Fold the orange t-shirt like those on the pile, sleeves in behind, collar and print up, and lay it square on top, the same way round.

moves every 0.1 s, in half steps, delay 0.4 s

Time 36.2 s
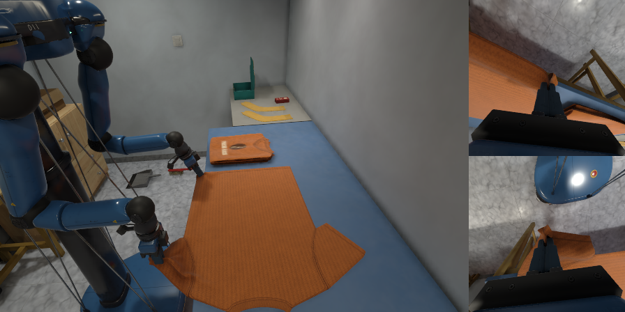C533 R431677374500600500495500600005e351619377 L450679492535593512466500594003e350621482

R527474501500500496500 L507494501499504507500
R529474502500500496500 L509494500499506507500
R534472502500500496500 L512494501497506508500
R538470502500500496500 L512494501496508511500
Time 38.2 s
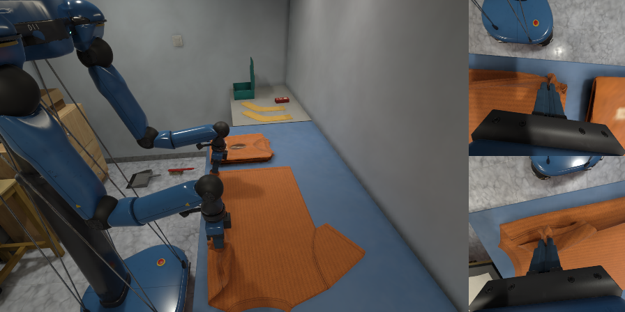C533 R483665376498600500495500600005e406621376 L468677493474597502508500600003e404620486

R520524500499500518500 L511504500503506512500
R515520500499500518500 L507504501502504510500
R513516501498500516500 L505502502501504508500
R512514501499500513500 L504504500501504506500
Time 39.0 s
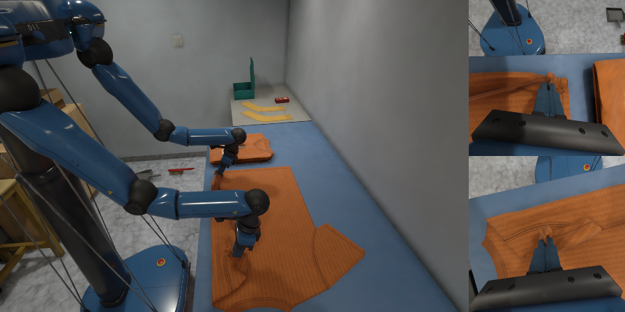C533 R494677377469595499495500600005e433608376 L473679494456589508518500598003e421612485

R505506502500500509500 L503502501502502504500
R503504501
hold
hold
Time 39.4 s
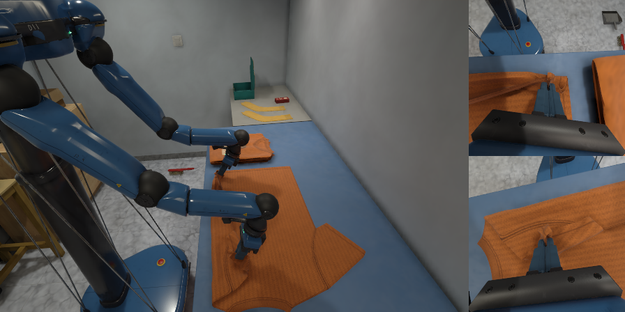C533 R495679377461592498495500600005e442601377 L474680494452587510520500598003e424610485

L497500499
L497500499501502502500
L500500500
hold
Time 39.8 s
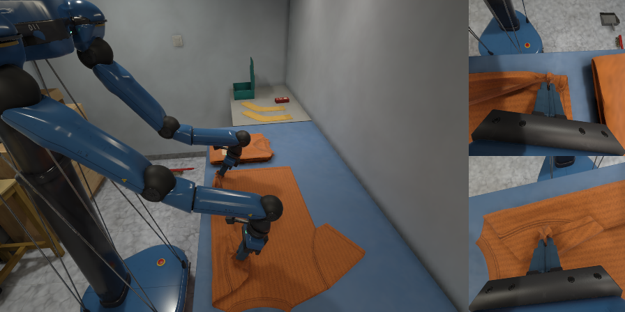C533 R496680377459591498495500600005e444598377 L474680494452587510520500598003e425610485

hold
R498498501
hold
hold
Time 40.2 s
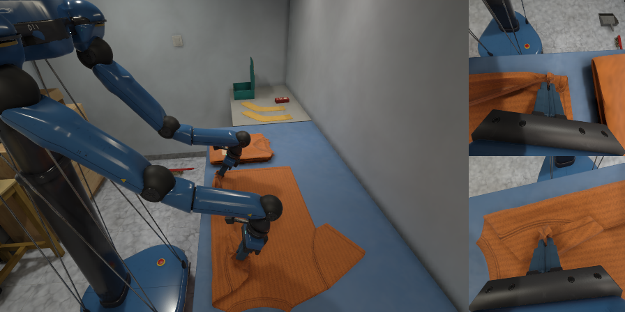C533 R496680377459591498495500600005e444598377 L474680494451586511521500598003e426609485

hold
L503500501
R502502499 L507500501499498498500
R504502500 L512500503499496498500
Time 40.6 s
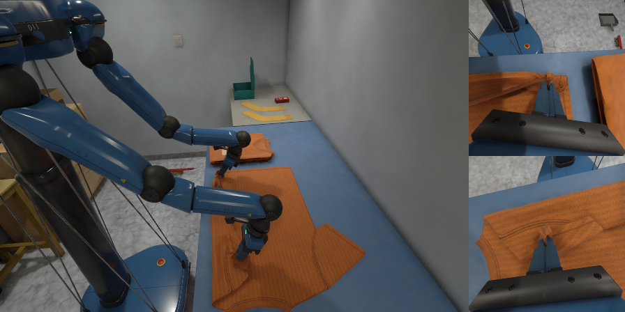C533 R495679377459591498495500600005e444599377 L474680494451587511521500598003e426609485

R504500500 L515500504
R504500500 L517500503499498498500
R505502498 L517500503499496498500
R505500498 L518500505499496498500
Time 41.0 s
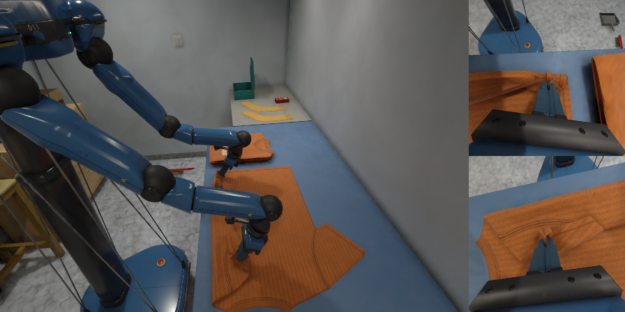C533 R496680377459591498495500600005e444598377 L475680494452587510520500598003e426609485

R504500500 L517500503499496498500
R504500500 L514500502
L508500503499500498500
L505500502499500498500
